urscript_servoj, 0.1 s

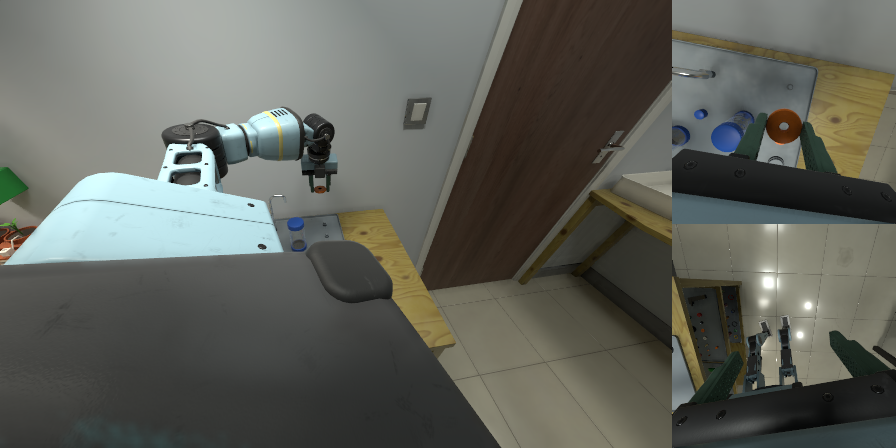R joints 106 39 -56 131 -71 115 -85, 325 -168 348, 0 0 -100, 0 -100 0, 110. L joints 82 97 -66 83 -96 81 -120, 342 723 211, 5 18 -98, 95 -31 -1, 42. Torso joints 460. Base. Head 66 39. Camera 115 78 608, 32 71 -63, 91 -41 0
servoj([1.8435, 0.6838, -0.9801, 2.2793, -1.2428, 2.0133, -1.4885]) # right
rq_move(0) # right
servoj([1.4259, 1.6859, -1.1574, 1.4420, -1.6735, 1.4169, -2.1010]) # left
rq_move(157) # left
set_torso([0.460])
set_base([0.000, 0.000, 0.0000])
set_head([1.1510, 0.6860])

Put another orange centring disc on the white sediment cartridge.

servoj([1.8437, 0.6826, -0.9807, 2.2778, -1.2441, 2.0136, -1.4890]) # right
servoj([1.4105, 1.7376, -1.1738, 1.5429, -1.6502, 1.3955, -2.0442]) # left
rq_move(170) # left
set_base([0.000, 0.000, -0.0001])
